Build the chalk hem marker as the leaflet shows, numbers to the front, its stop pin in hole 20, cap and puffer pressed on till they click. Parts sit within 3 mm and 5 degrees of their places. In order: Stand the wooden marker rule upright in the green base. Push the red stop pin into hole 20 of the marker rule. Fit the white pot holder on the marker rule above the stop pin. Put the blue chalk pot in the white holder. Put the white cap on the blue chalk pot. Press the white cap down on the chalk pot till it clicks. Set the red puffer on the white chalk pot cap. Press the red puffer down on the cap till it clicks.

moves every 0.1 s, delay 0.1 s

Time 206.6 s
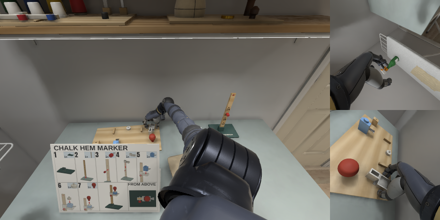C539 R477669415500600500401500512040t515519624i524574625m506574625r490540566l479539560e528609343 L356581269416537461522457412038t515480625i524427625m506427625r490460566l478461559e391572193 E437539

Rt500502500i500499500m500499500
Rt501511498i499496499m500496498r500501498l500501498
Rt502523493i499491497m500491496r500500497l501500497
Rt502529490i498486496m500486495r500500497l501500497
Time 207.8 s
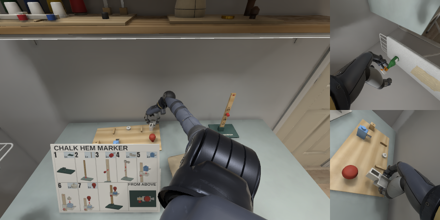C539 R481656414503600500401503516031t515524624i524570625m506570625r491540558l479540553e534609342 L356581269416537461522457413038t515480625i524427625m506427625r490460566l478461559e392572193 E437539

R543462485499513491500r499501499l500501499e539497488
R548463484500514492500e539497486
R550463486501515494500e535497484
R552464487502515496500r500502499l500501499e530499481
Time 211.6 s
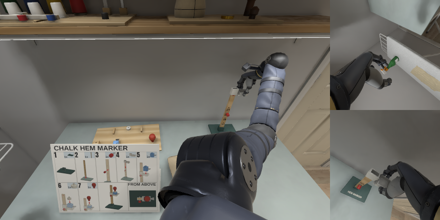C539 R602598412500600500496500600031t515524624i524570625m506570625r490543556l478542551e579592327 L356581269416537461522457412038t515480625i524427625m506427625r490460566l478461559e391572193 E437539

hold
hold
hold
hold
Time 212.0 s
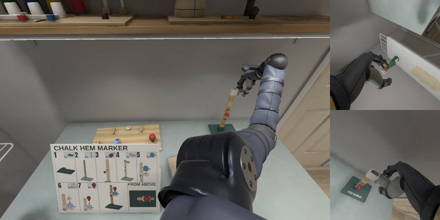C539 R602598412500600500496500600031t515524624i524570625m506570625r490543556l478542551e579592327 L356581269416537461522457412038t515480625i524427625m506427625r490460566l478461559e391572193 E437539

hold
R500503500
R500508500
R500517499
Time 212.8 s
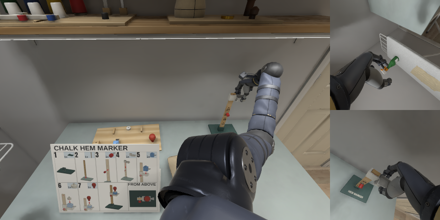C539 R602609412500600500496500600031t515524624i524570625m506570625r490543556l478542551e578597324 L356581269416537461522457412038t515480625i524427625m506427625r490460566l478461559e391572193 E437539

R499536499
R499529499
R500521500
R500513500
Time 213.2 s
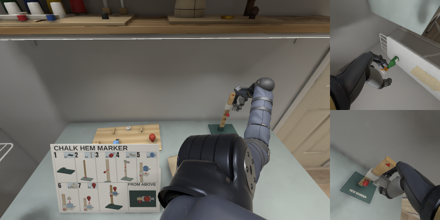C539 R602624412500600500496500600031t515524624i524570625m506570625r490543556l478542551e575603321 L356581269416537461522457412038t515480625i524427625m506427625r490460566l478461559e391572193 E437539

R500509500
R500505500
R500503499
hold
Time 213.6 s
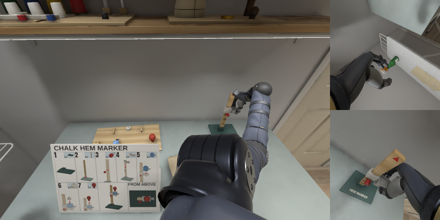C539 R602629412500600500496500600031t515524624i524570625m506570625r490543556l478542551e574605320 L356581269416537461522457412038t515480625i524427625m506427625r490460566l478461559e391572193 E437539

R500500500
hold
hold
Rt501522493i499488497m500489496
Rt500508498i500496499m500496499
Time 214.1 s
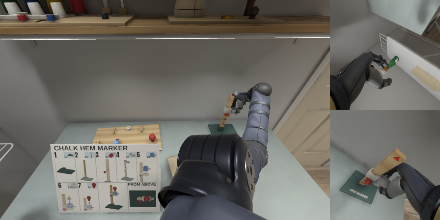C539 R602629412500600500496500600031t515524624i524570625m506570625r490543556l478542551e574605320 L356581269416537461522457412038t515480625i524427625m506427625r490460566l478461559e391572193 E437539

Rt500499500i500501500m500501500
Rt500498500i500502500m500502500
Rt500497500i500503500m500503500
Rt500497500i500504500m500504500
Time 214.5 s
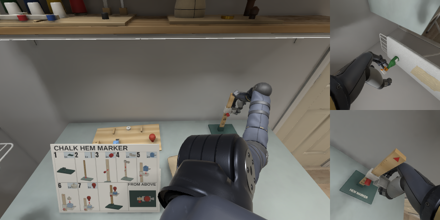C539 R602629412500600500496500600035t515522624i524572625m506572625r490543556l478542551e574605320 L356581269416537461522457412038t515480625i524427625m506427625r490460566l478461559e391572193 E437539

Rt500494500i500506500m500506500r500498504l501498502
Ri500504500m500504500r500499503l500499503
Rt500497500r500498507l501498506
Rr500500504l500499504
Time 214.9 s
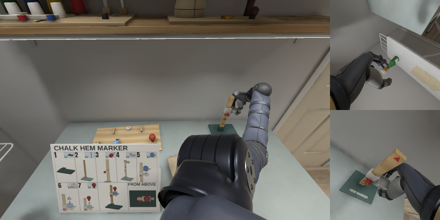C539 R602629412500600500496500600046t515516624i524577625m506578625r490542559l478540553e574605320 L356581269416537461522457412038t515480625i524427625m506427625r490460566l478461559e391572193 E437539

Rr500500504
R500498500r500500502l500500502
R500495499r500500502l501499502
R500488499r500500502l500500502
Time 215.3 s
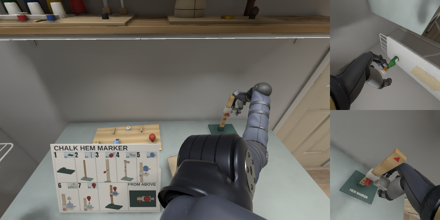C539 R602629412500600500496500600047t515515624i524578625m506578625r490541564l478539557e574605320 L356581269416537461522457412038t515480625i524427625m506427625r490460566l478461559e391572193 E437539

R500480497l500500502
R502473488501498501500r500499501
R505470476501496502500
R503472462501492501500e508505482
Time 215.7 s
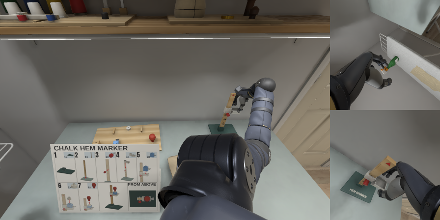C539 R603620408499600501494499600047t515515624i524578625m506578625r490541566l478539560e577603318 L356581269416537461522457413038t515480625i524427625m506427625r490460566l478461559e392572192 E437539

R497476454501488500500e506510477
R483481458501483497500
R467485470499479494500
R451491486497477493500
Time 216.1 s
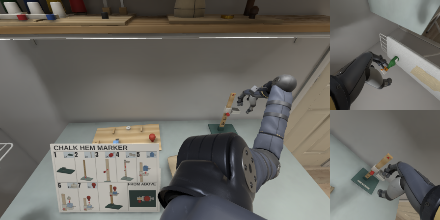C539 R600610393500600503478497598047t515515624i524578625m506578625r490540566l478539560e579606311 L356581269416537461522457412038t515480625i524427625m506427625r490460566l478461559e391572193 E437539

R442495500496476493500
R437498510495475495500
R435499513494475498500e502486517
R435500513493476500500e505480519
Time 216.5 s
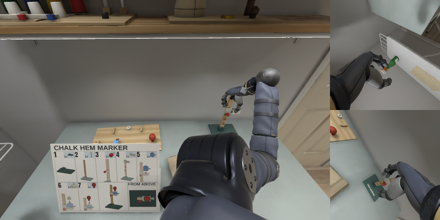C539 R578607390510599500446506584047t515515624i524578625m506578625r490540566l478539560e578606312 L356581269416537461522457412038t515480625i524427625m506427625r490460566l478461559e391572193 E437539

R435502512492476501500e504477523
R434503511491476504500e496481530
R434504509491476506500
R434504506491476507500
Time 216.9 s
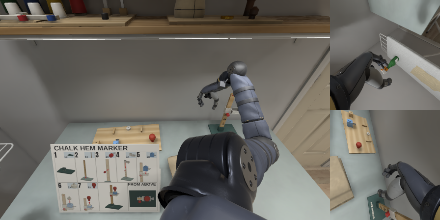C539 R550608395511599492420513559047t515515624i524578625m506578625r490540566l478539560e579598322 L356581269416537461522457412038t515480625i524427625m506427625r490460566l478461559e391572193 E437539

R435505503490477507500
R435506500490478508500
R436508497491479509500
R436510494492480509500
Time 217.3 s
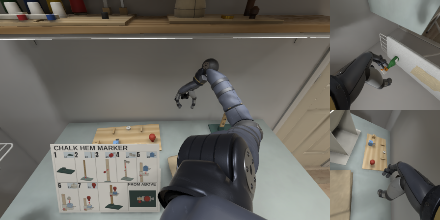C539 R523610395506598480404511526047t515515624i524578625m506578625r490540566l478539560e571592335 L356581269416537461522457412038t515480625i524427625m506427625r490460566l478461559e391572193 E437539

R437512492493482509500
R439514490494485509500
R441516488496487508500
R443517487498489506500e474501514
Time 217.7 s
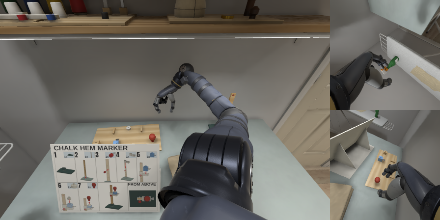C539 R493616390501595469400500496047t515515624i524578625m506578625r490540566l478539560e559587347 L356581269416537461522457412038t515480625i524427625m506427625r490460566l478461559e391572193 E437539

R444519487500492505500e472507511
R444522487502495505500e471513507
R444524486504496504500e470517503
R443527485506498503500e469520500
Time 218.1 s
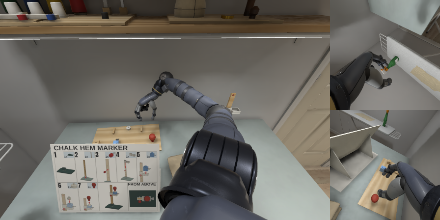C539 R472623385499595469401494485047t515515624i524578625m506578625r490540566l478539560e549590350 L356581269416537461522457412038t515480625i524427625m506427625r490460566l478461559e391572193 E437539

R443530486508501502500e468521498
R444532486511503500500e469521495
R444533487513504499500e468522493 L500500499
R448534489514506499500e468524489
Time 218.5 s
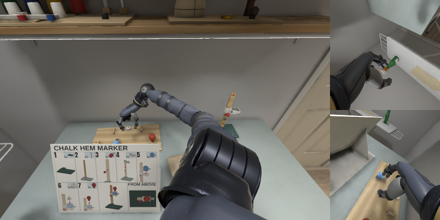C539 R448636379498598480402495483047t515515624i524578625m506578625r490540566l478539560e536598349 L356581269416537461522457412038t515480625i524427625m506427625r490460566l478461559e391572193 E437539

R455534491513506498500 L500500500
R468531493510505499500
R481526496507504500500
R492519499504502500500
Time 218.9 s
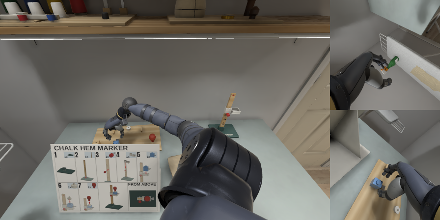C539 R430650375500600497401500490047t515515624i524578625m506578625r490540566l478539560e523606345 L356581269416537461522457412038t515480625i524427625m506427625r490460566l478461559e392572193 E437539

R497512500
hold
R500501500
hold
